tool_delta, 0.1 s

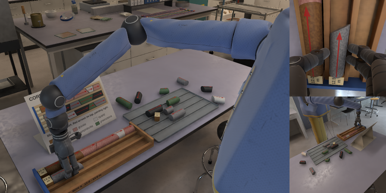R -334 805 755, -3 100 1, 64 3 -76, 39, tips 0 -30 176, 15 32 178, -15 32 178. Base. Camera 857, 0 51 86, 100 0 0

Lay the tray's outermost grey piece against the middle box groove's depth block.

R500500500500500500509t500493500i500501500m500502500 B500500500
